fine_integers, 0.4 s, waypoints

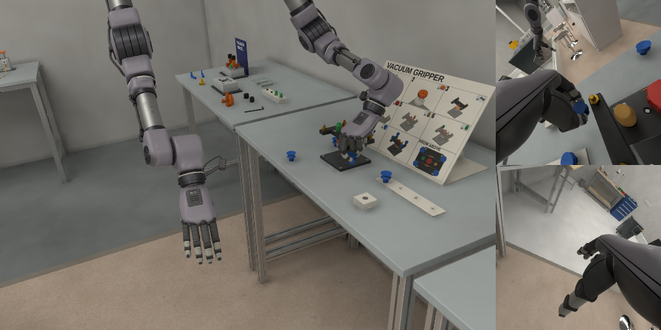R 616 -96 44, 0 0 -100, 100 0 0, 96, tips 15 -12 123, 26 105 124, 5 106 125, -16 106 122, -40 102 103. L 395 376 79, 0 0 -100, -23 97 0, 17, tips 15 -31 124, 22 -63 125, 5 -62 125, -12 -42 59, -28 -39 54. Base. Camera 1408 -143 640, -87 17 -46, 23 97 -8
61577,-9612,4376,-22216,-22209,11,9600,1505,-1198,12309,2592,10543,12443,500,10620,12530,-1610,10619,12174,-3972,10202,10318,39515,37586,7920,-3696,31189,57,1727,1496,-3053,12397,2192,-6346,12549,500,-6214,12486,-1161,-4190,5926,-2751,-3929,5370,0,0,0

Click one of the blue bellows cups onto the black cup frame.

61591,-9559,4349,-22221,-22210,12,9600,1500,-1193,12310,2592,10539,12445,500,10616,12531,-1610,10615,12175,-3972,10200,10320,38160,37697,14457,-10821,29340,-28,227,1696,-4601,11949,2093,-5510,12308,500,-5617,12238,-1161,-4234,5717,-2753,-3989,5144,49,5,-2
